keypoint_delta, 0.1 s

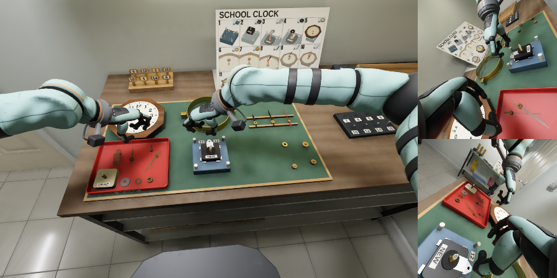R -19 428 327, -4 100 -5, -98 -3 20, 18, tips 14 19 90, 14 60 92, 5 37 62. L -191 417 314, 7 100 -3, -64 2 -77, 18, tips 14 -18 90, 14 -61 91, 5 -37 62. Base. Head -5 46. Camera 521, 1 81 58, 100 -1 0

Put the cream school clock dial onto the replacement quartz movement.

R479499532480499485496498502t500500500i499500500m500500500 L452505531518498488508498505t500500500i499500500m500500499 B500500500
